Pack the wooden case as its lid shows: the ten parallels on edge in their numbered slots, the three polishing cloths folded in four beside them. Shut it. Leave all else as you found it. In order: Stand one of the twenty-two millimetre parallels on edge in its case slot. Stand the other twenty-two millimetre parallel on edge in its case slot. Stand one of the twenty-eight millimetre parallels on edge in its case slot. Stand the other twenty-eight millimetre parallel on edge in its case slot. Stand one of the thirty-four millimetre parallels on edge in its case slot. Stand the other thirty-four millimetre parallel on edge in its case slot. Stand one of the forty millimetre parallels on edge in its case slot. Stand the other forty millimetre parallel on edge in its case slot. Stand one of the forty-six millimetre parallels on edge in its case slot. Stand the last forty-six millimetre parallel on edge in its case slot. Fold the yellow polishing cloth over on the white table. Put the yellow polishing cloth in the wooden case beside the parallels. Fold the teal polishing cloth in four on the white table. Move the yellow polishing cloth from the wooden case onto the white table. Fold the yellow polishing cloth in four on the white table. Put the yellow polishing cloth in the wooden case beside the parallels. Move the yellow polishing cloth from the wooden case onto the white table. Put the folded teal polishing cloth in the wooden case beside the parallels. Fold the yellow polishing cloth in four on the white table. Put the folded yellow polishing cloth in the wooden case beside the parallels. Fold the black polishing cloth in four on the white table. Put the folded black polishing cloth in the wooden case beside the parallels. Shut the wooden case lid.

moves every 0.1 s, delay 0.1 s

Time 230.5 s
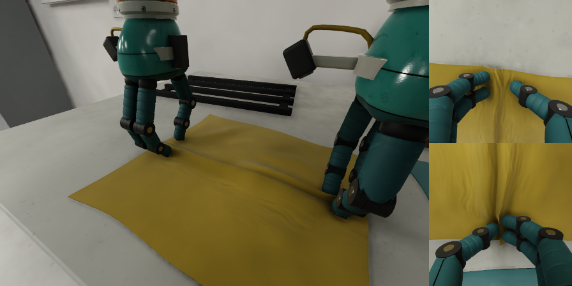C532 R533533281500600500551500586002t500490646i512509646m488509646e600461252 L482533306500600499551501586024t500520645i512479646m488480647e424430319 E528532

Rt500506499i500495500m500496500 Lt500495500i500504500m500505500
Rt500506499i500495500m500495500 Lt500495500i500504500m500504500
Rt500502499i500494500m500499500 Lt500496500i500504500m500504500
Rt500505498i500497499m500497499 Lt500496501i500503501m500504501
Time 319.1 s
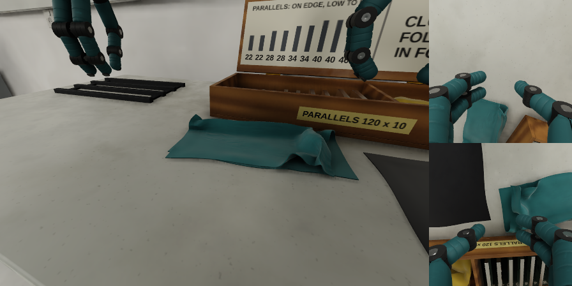C529 R551505302498600501407498536039t500471645i512528646m488528646e608452252 L455508324500600500497500600036t500527646i512474647m488474647e392428292 E522530

R525498492 L515504496499483499500t500501500
R525498493 L515504497500483500500e513492506
R526498493 L515504496500483500500
R526498492 L515503496500483499500
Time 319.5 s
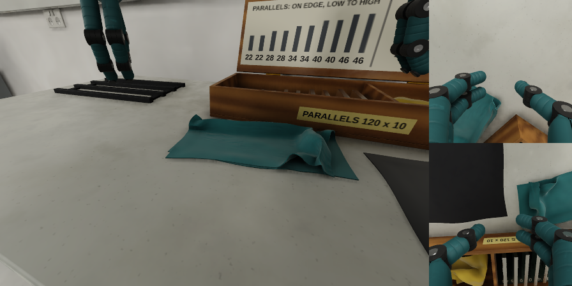C529 R562504299498600501407498536039t500471645i512528646m488528646e614451245 L462510322500600499471501596037t500528646i512474647m488474647e397426295 E522530

R525498492 L515504496500484499500
R524498493 L514504496500484500500
R525498493500500500500 L515505496500483500500i500499500m500499500
R526498492 L515504496500483499500
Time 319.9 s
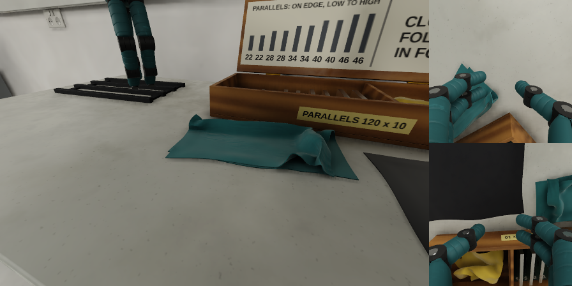C529 R573503296498600501407498536039t500471645i512528646m488528646e619451236 L468511320501600499448501585037t500528646i512474647m488474647e403424298 E522530

R525498492 L515504496499483499500
R524498492e508496481 L515504496499483499500
R525498493e507494481 L515504497500483500500t500501500
R526498493 L515504496500483500500
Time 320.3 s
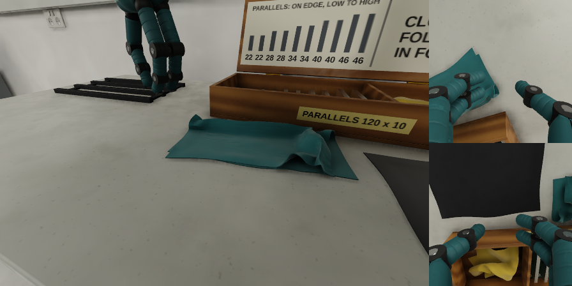C529 R584502292498600501407497536039t500471645i512528646m488528646e624450228 L475513319502600499428502569038t500528646i512473647m488473647e409423301 E522530

R525498493 L514505496500484499500
R525498492 L514505496500484499500
R525498492 L515504496499483499500e518495503
R525498493 L515504496499483499500
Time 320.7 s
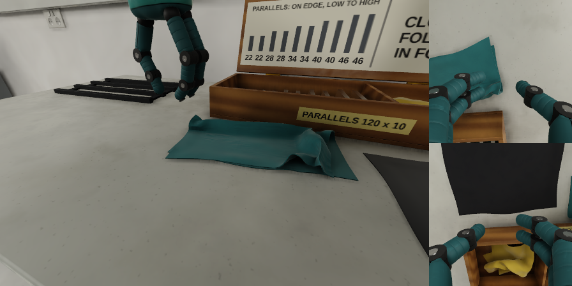C530 R599501284498600501408498538039t500471645i512528646m488528646e628449215 L485515315502600499414502551039t500529646i512473647m488473647e420421302 E522530

R524498493 L515503496500484500500m500499500
R520498494 L512503497500486500500
R516499495 L510503498500489499500
R510499497 L506502498500493499500
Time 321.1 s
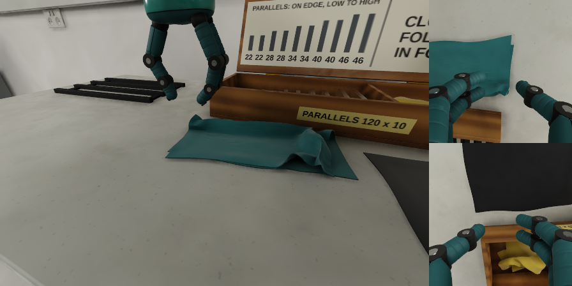C529 R606500286498600501407497536039t500471645i512528646m488528646e628448215 L487517316502600499403502526039t500529646i512473647m488472647e424419304 E522530

R505499499 L503501499500497500500
L501500500500499500500
R501500500 L500500500
hold
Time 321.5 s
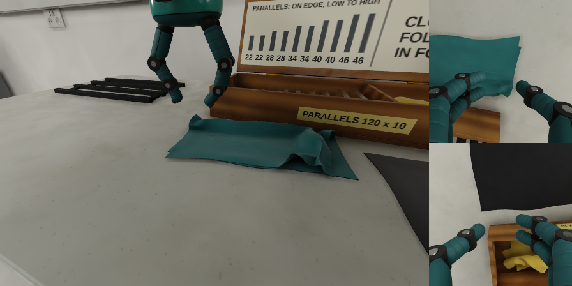C529 R609500285498600500407498536039t500471645i512528646m488528646e628448213 L489517315503600500402503519039t500529646i512473647m488472647e426419305 E522530

hold
L500501500
L500504500
L501510501
L502515501
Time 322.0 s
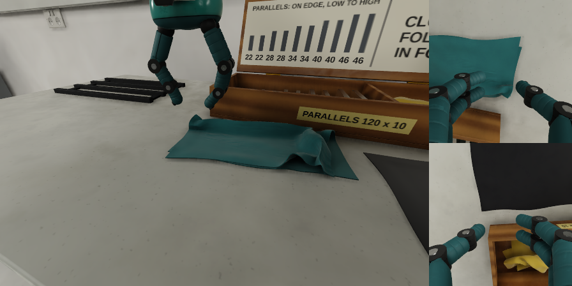C529 R609500285498600500407498536039t500471645i512528646m488528646e628448213 L489519315503600499402503519039t500529646i512473647m488472647e426419305 E522530

L503520501
L503522501
L503521502
L502518502
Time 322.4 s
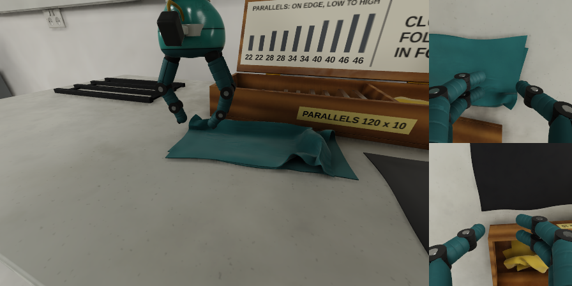C529 R609500285498600500407498536039t500471645i512528646m488528646e628448213 L490527316503600499402503519039t500529646i512473647m488472647e429423308 E522530

L501514501
L501510500
L500508500
L500506500
